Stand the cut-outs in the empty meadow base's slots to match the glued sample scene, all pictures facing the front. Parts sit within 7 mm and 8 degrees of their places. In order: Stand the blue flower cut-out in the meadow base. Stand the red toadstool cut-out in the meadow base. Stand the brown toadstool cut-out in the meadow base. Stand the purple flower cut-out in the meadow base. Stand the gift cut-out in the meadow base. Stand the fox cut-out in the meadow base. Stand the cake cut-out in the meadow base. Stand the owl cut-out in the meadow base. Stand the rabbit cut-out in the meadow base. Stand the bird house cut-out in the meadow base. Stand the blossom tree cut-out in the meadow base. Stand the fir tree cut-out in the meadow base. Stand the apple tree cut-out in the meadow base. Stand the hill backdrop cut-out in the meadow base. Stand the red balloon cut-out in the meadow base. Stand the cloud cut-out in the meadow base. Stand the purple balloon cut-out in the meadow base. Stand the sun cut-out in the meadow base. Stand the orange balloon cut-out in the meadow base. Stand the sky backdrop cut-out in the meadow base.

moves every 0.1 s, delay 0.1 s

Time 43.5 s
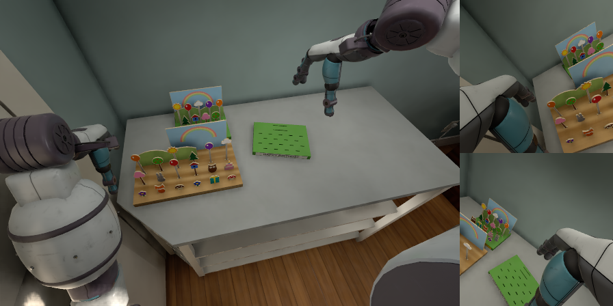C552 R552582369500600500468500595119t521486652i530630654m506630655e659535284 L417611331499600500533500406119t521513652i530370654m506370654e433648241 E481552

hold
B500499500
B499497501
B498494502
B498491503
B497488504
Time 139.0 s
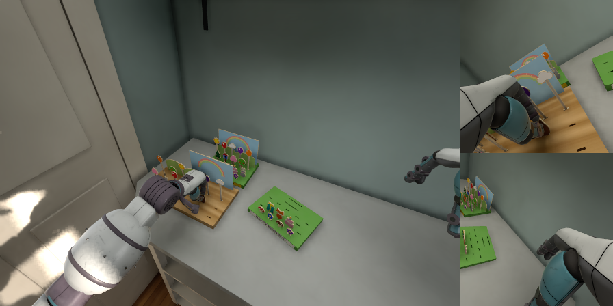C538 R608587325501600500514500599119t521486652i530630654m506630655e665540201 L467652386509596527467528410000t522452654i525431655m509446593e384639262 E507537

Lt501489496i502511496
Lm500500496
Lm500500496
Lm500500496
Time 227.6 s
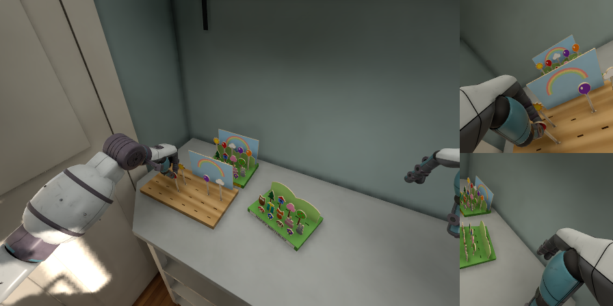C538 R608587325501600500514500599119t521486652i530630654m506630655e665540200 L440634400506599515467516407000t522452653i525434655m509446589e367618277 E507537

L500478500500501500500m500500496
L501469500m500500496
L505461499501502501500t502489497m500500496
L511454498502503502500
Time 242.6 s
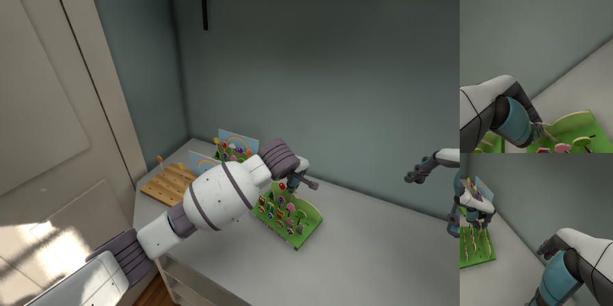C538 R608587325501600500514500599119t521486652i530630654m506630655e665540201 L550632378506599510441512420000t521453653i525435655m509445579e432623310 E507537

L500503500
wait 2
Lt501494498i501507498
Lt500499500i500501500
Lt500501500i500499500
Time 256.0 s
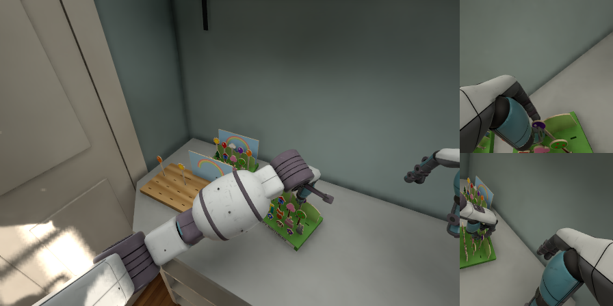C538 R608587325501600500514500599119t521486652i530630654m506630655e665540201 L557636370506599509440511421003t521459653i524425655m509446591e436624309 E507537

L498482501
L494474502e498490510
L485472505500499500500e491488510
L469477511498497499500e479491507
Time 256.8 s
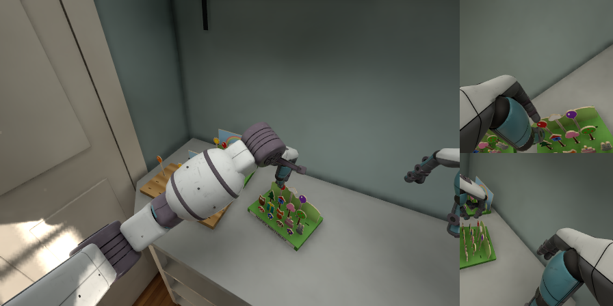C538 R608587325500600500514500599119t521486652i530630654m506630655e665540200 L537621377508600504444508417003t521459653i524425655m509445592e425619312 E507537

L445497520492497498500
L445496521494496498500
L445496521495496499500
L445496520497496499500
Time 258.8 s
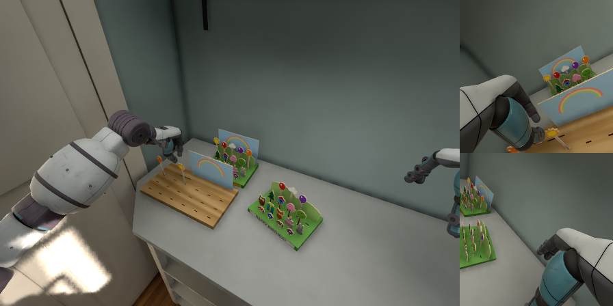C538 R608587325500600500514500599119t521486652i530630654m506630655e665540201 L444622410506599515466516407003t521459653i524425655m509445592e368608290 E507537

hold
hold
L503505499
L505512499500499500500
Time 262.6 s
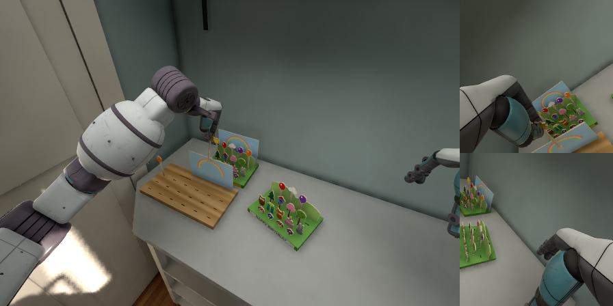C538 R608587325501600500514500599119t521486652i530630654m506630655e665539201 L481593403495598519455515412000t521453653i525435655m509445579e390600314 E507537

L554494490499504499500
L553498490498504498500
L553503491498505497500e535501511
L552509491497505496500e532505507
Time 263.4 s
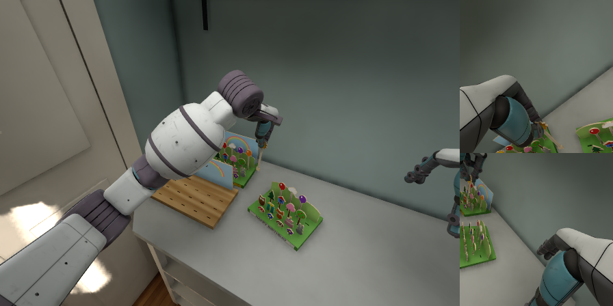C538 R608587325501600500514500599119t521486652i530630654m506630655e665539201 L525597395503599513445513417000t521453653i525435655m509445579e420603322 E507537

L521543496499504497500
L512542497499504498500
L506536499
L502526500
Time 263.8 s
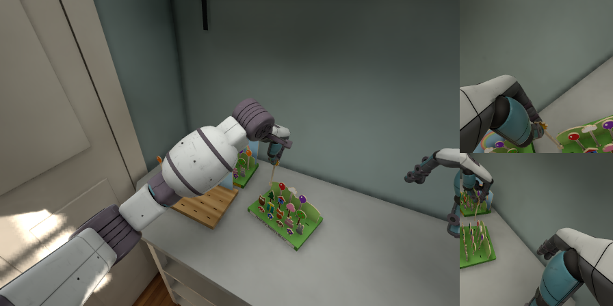C538 R608587325501600500514500599119t521486652i530630654m506630655e665540201 L535614393507599510441512420000t521453653i525435655m509445579e424612318 E507537

L501518499
L500509500
hold
hold
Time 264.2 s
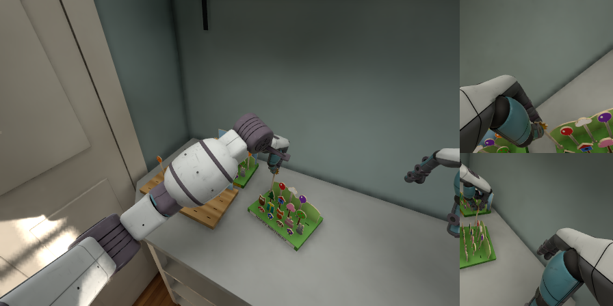C538 R608587325501600500514500599119t521486652i530630654m506630655e665540201 L536622393507599510440513421000t521453653i525435655m509445579e424615315 E507537

hold
L499504500
L499508501500498499500
L499512501500497498500
L499513501501497498500
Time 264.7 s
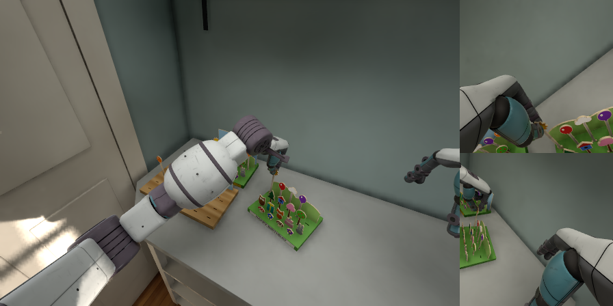C538 R608587325501600500514500599119t521486652i530630654m506630655e665540201 L535624393508599510441513420000t521453653i525435655m509445579e424616314 E507537

L499512500
L500510500e496502497
L500505500
hold
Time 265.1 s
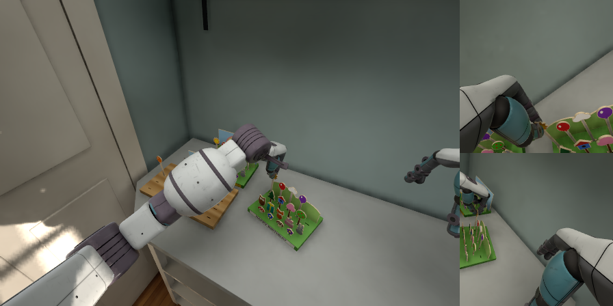C538 R608587325500600500514500599119t521486652i530630654m506630655e665540201 L535629393509599511444514419000t521453653i525435655m509445579e423619311 E507537

hold
L500500500
L500501500
L501503501
L501503501
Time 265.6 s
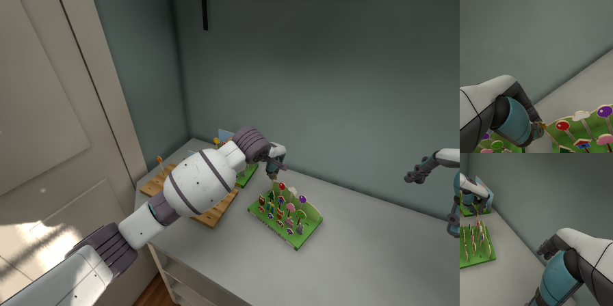C538 R608587325501600500514500599119t521486652i530630654m506630655e665540201 L535630393509599511444514419000t521453653i525435655m509445579e422619311 E507537

L501503500
L500506500
L500508500
L500500500
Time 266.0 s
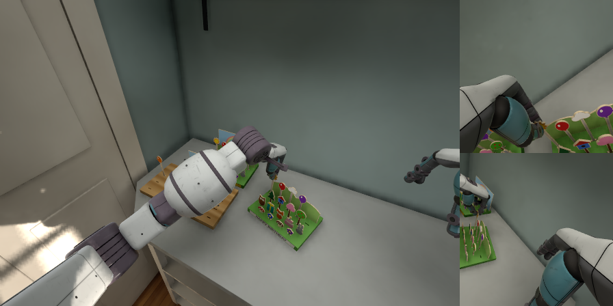C538 R608587325501600500514500599119t521486652i530630654m506630655e665540201 L536630394509599512444515419000t521452653i525435655m509445579e423619311 E507537

hold
hold
hold
L500499500
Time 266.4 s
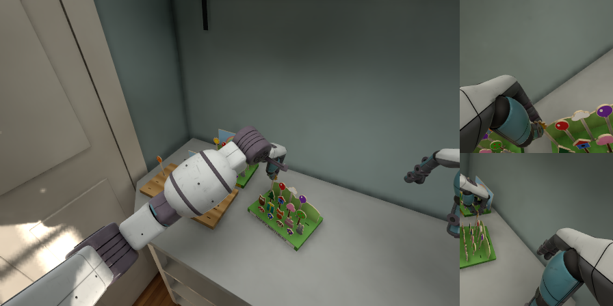C538 R608587325501600500514500599119t521486652i530630654m506630655e665540200 L535631393509599511444514419000t521452652i525434655m509445579e423619311 E507537

hold
hold
L500495500
L500488500t503489497m500499499
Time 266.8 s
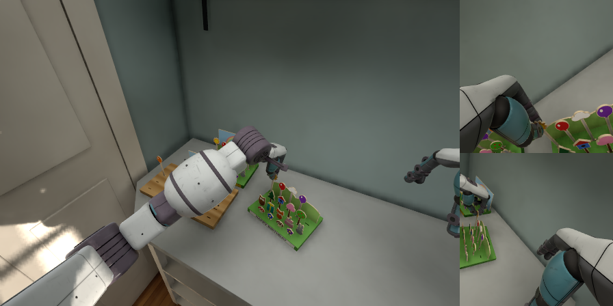C538 R608587325501600500514500599119t521486652i530630654m506630655e665540201 L536630393509599511444514419000t521452652i525434655m509445579e423619311 E507537

L500488500
hold
hold
hold
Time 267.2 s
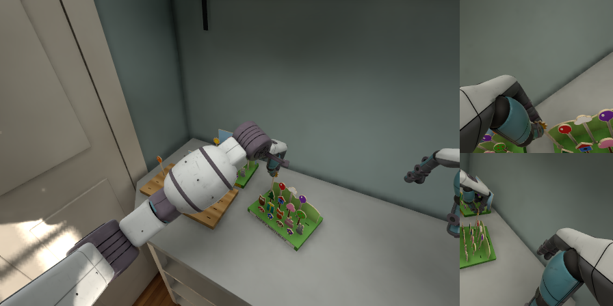C538 R608587325501600500514500599119t521486652i530630654m506630655e665540201 L536627393509599511444514419000t521452653i525434655m509444578e423618313 E507537

hold
L499503499500500499500
L499505499500501499500
L499507499
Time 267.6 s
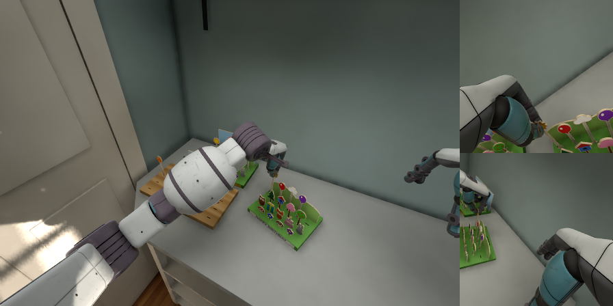C538 R608587325500600500514500599119t521486652i530630654m506630655e665540201 L535628393510599511444515419000t521452653i525434655m509444578e423618312 E507537

L500505500
L500504500
L500501500
hold
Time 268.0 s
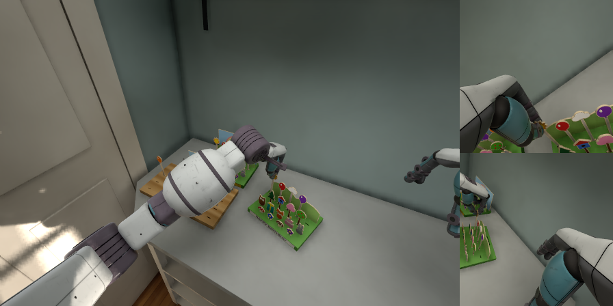C538 R608587325501600500514500599119t521486652i530630654m506630655e665540201 L535629393510599511443515419000t521452653i525434655m509444578e422619311 E507537

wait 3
L500501500
hold
L500502500
L501503500
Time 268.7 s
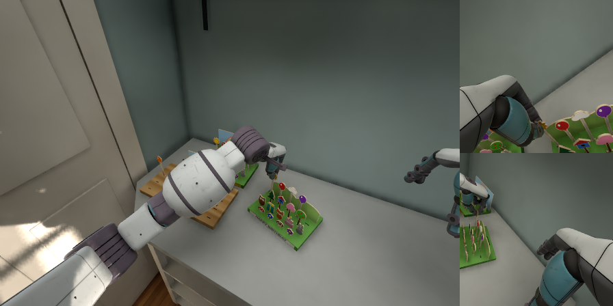C538 R608587325501600500514500599119t521486652i530630654m506630655e665540201 L535630393510599511443515419000t521452653i525434655m509444578e422619311 E507537

L501504500
L501505500
L500505500
L500506500
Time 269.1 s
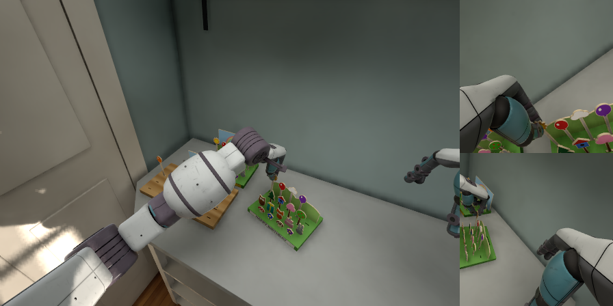C538 R608587325501600500514500599119t521486652i530630654m506630655e665540201 L535631393510599511443515419000t521452653i525434655m509444578e422620311 E507537

L500505500
L500504500
L500502500
hold
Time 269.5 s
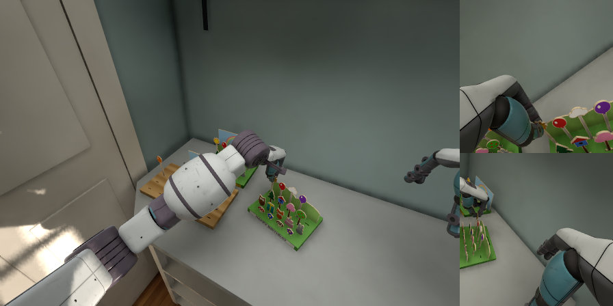C538 R608587325501600500514500599119t521486652i530630654m506630655e665540201 L536633393510599511443515419000t521452653i525434655m509444578e422621310 E507537

hold
Lt502494498i501507498
L500501500t500499500i500501500
Lt500501500i500499500
Lt500501500
Lt500501500
Lt501501500i500499500
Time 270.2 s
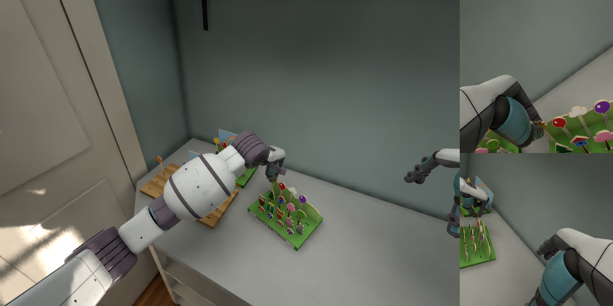C538 R608587325501600500514500599119t521486652i530630654m506630655e665540201 L536633393510599511443515419000t521453653i525432656m509444578e422621310 E507537

Lt501505500i500496499
Lt501508500i499491499m500501506
Lt500506500i499493499m500503509
Lt500502500m500501510
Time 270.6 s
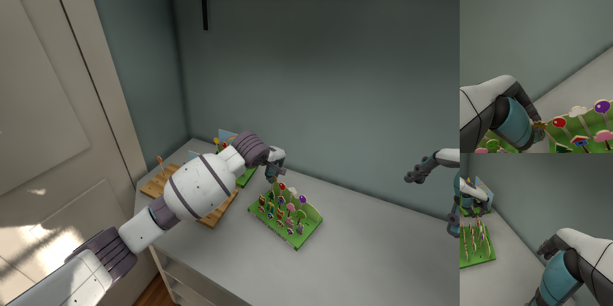C538 R608587325501600500514500599119t521486652i530630654m506630655e665540201 L536634393510599511443515419003t522459653i525427655m509445581e422621310 E507537

Lt500499500m500499505
Lt500498500m500498504
Lm500500503
Lm500500503
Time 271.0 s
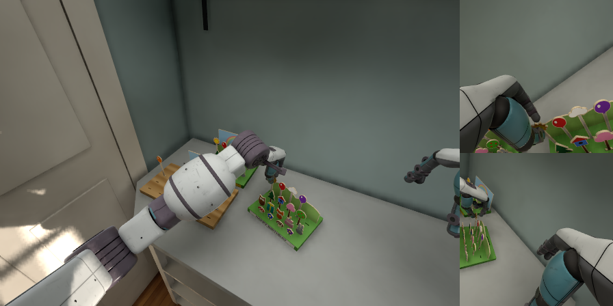C538 R608587325501600500514500599119t521486652i530630654m506630655e665540201 L536634393510599511443515419004t522459653i524425654m509445589e422621310 E507537

L500497500m500501503
L500491500
L498483500
L495475501
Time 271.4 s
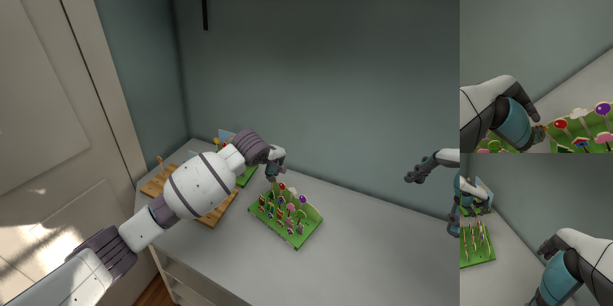C538 R608587325501600500514500599119t521486652i530630654m506630655e665540201 L535631393510599511443515419003t522459653i524425654m509446593e422620310 E507537

L486473504499499500500
L470477509498498499500
L456485513497497499500e471489501
L448492515495497499500
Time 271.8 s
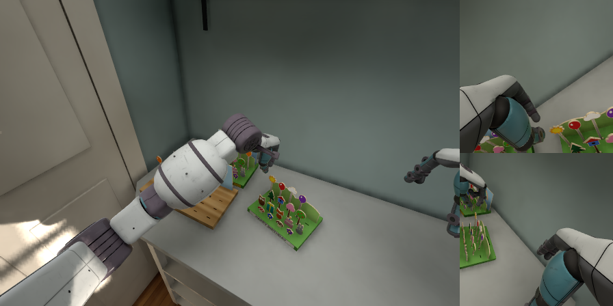C538 R608587325500600500514500599119t521486652i530630654m506630655e665540201 L527621395511599510445514418003t522459653i524425654m509446593e419617313 E507537

L446495515493498499500
L446497515492498499500
L447496516493497498500
L447496516494497498500
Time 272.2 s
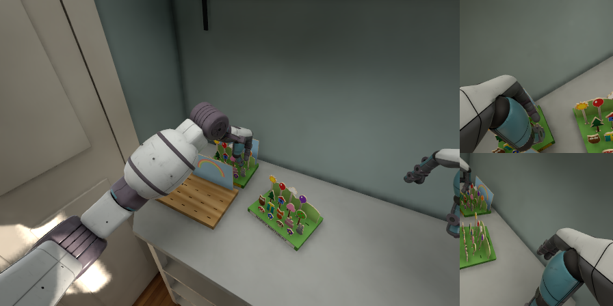C538 R608587325500600500514500599119t521486652i530630654m506630655e665540201 L505619401512599501448507415003t522459653i524425654m509446593e405613312 E507537

L446497516494497499500
L445496515495497499500
L446496515498497500500
L447497514500497500500
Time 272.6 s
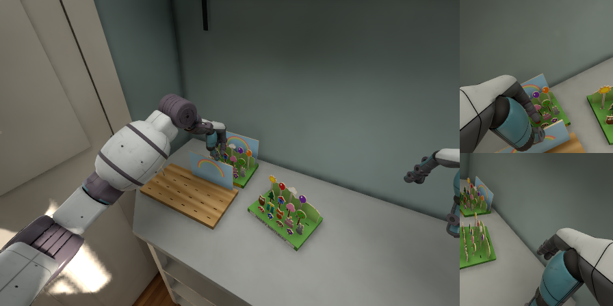C538 R608587325500600500514500599119t521486652i530630654m506630655e665540201 L482617408515599494452502412003t522459653i524425654m509446593e394609309 E507537

L447496514502496501500e471490489
L446497513504496502500e470490487
L447496513506496502500
L447497513507496502500
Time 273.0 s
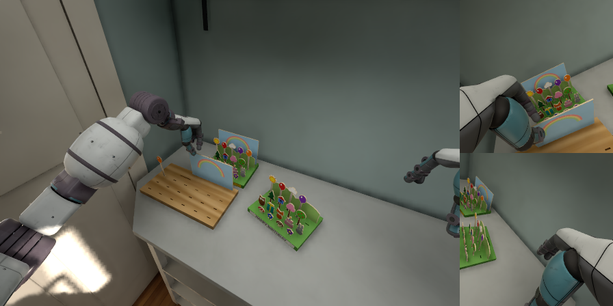C538 R608587325500600500514500599119t521486652i530630654m506630655e665540201 L460616414513599499456505410003t522459653i524425654m509446593e382605305 E507537

L447496513507495503500
L447496512507495503500
L448498513506496503500
L449503513505496503500
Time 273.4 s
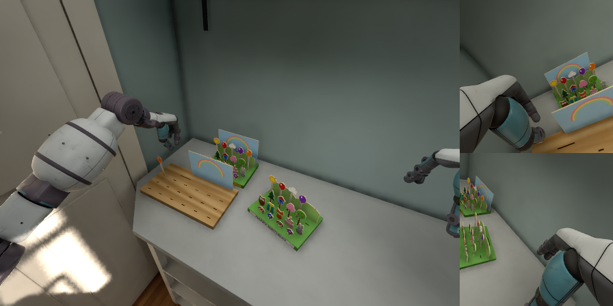C538 R608587325500600500514500599119t521486652i530630654m506630655e665540201 L437614420509599510462513408003t522459653i524425654m509446593e371603298 E507537

L454509512504496502500
L464519509502497501500
L476525506501498500500
L489523503
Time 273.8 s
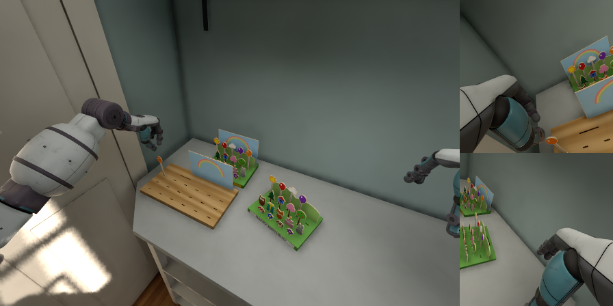C538 R608587325500600500514500599119t521486652i530630654m506630655e665540201 L420619424507599514466516407003t522459653i524425654m509446593e365601293 E507537

L496518501501499501500
L500509500
hold
hold
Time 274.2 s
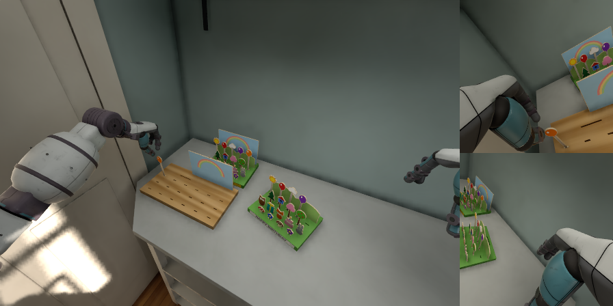C538 R608587325500600500514500599119t521486652i530630654m506630655e665539201 L418625425506599515467517407003t522459653i524425654m509446593e364604290 E507537

hold
L503506499
L505511498
L505517498
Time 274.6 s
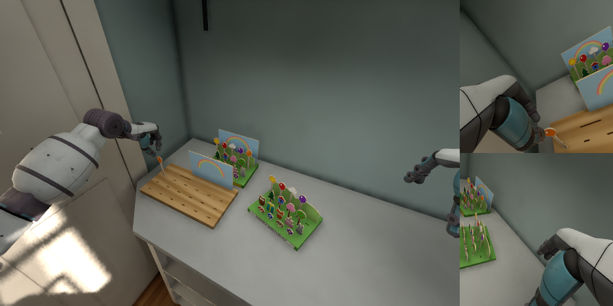C538 R608587325501600500514500599119t521486652i530630654m506630655e665539201 L418627425506599515467516407003t522459653i524425654m509446593e365604290 E507537

L503518499500499500500
L502517499
L501513499
L500508500
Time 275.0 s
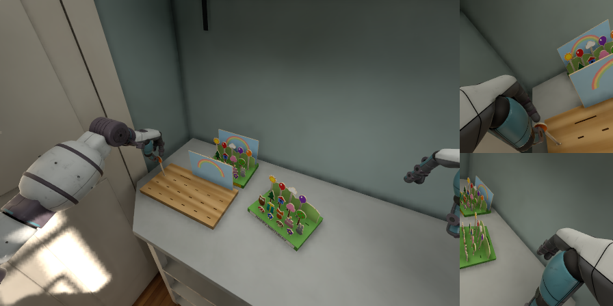C538 R608587325501600500514500599119t521486652i530630654m506630655e665539201 L420634424506599515468516407003t522459653i524425654m509446593e366607289 E507537

hold
hold
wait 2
Lt500496500i500503500
hold
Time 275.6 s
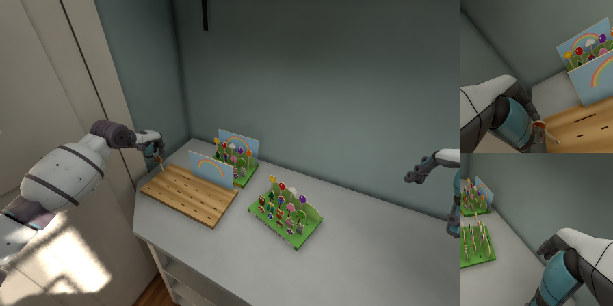C538 R608587325501600500514500599119t521486652i530630654m506630655e665539201 L420635424506599515468516407003t522458653i524425654m509446593e366608288 E507537

hold
Lt499497500i500503500
Lt499497500i500503500
Lt499497500
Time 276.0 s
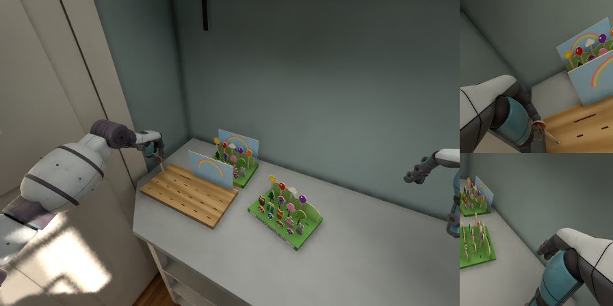C538 R608587325501600500514500599119t521486652i530630654m506630655e665539201 L420635424506599515468516407000t521454653i524428655m509446593e366608288 E507537

Lt500496500i500504500
hold
Lt501500500i500501500
Lt501497499i501503499m500500499
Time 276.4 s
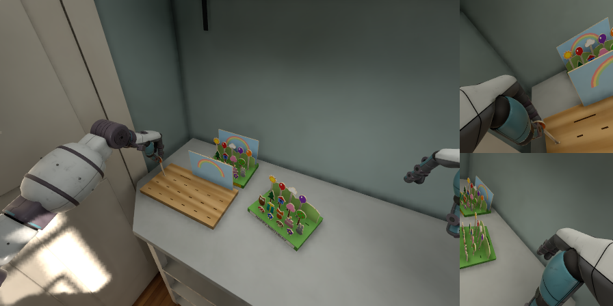C538 R608587325501600500514500599119t521486652i530630654m506630655e665539201 L420635424506599515468516407000t521452653i524431655m509446593e366608288 E507537

Lt501492497i501508497m500500496
Lt501488496i502511496
Lm500500496
Lm500500496
Lm500500496
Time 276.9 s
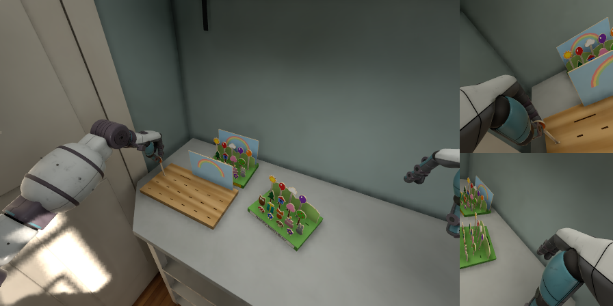C538 R608587325501600500514500599119t521486652i530630654m506630655e665539201 L420635424506599515468516407000t521450653i525432654m509446588e366608288 E507537

L500498500m500500496
L500492500m500500496
L501483500
L505475498m500500496
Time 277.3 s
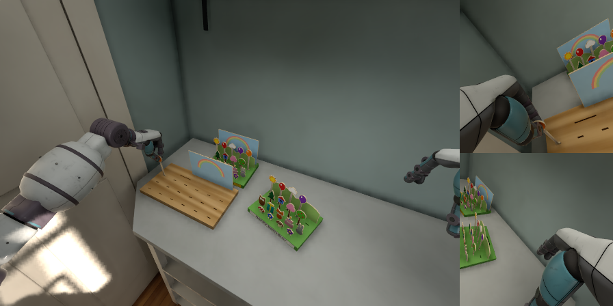C538 R608587325501600500514500599119t521486652i530630654m506630655e665539201 L420633424506599515468516407000t521450653i525432654m509446583e366607289 E507537

L512471494500501500500
L527475488500502501500
L541483483500503502500m500499498e505499507
L550490479500503502500
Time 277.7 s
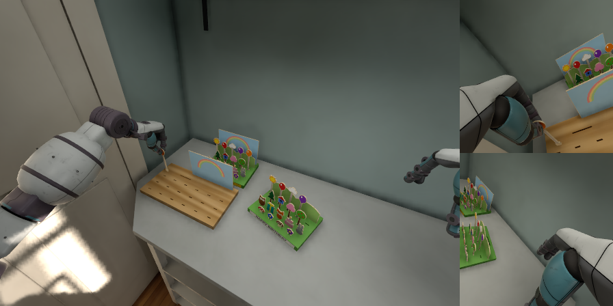C538 R608587325501600500514500599119t521486652i530630654m506630655e665539201 L428622421506599516466517407000t521450653i525432654m509446580e366605291 E507537

L552491479500502502500
L553491478500502503500
L552491478500503504500
L552491478501503504500
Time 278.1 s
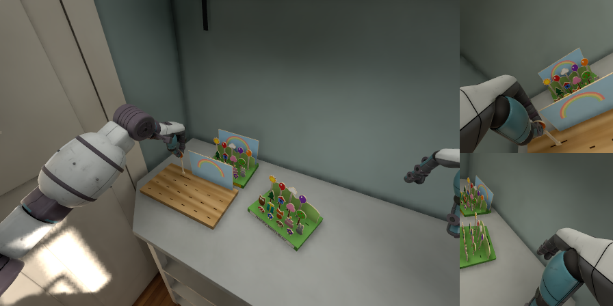C538 R608587325501600500514500599119t521486652i530630654m506630655e665539201 L446619413503599516463516408000t521450653i525432654m509445579e371607294 E507537

L552492478501502504500
L553492478501502503500
L552491479501503503500
L552492478500503503500
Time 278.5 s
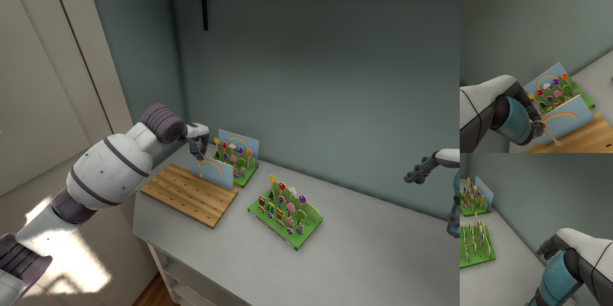C538 R608587325501600500514500599119t521486652i530630654m506630655e665539201 L471615402497598518459515410000t521450653i525432654m509445579e381611299 E507537

L552492478500503503500
L552492478500503502500e531503517
L551492478500503501500e532502516
L551491478500503500500e534503515
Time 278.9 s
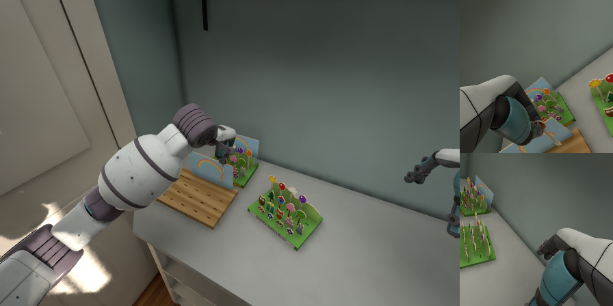C538 R608587325501600500514500599119t521486652i530630654m506630655e665539201 L492612393495598518454514412000t521450653i525432654m509445579e394613306 E507537

L552491478499503499500e537503514
L552492479498503499500e538503513
L551491479499503498500e538502512
L551492478498503498500
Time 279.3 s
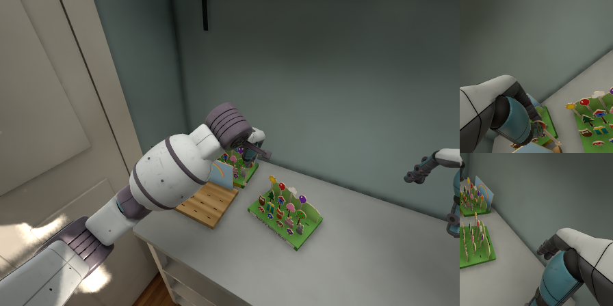C538 R608587325501600500514500599119t521486652i530630654m506630655e665539201 L514608384496598518451513414000t521450653i525432654m509445579e409614312 E507537

L550491478498504497500
L551491479498504497500
L550493479498503496500
L551491479498503496500e533490512
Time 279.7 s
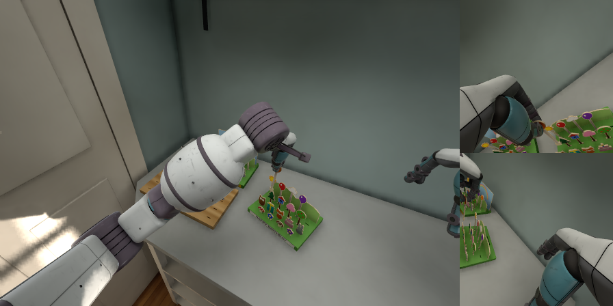C538 R608587325501600500514500599119t521486652i530630654m506630655e665539201 L535605375501599515447513416000t521450653i525432654m509445579e426615316 E507537

L551492478497504497500e527482516
L549498479498504498500e530488510
L547508480498503498500e532501500
L535525485498503498500e520512491
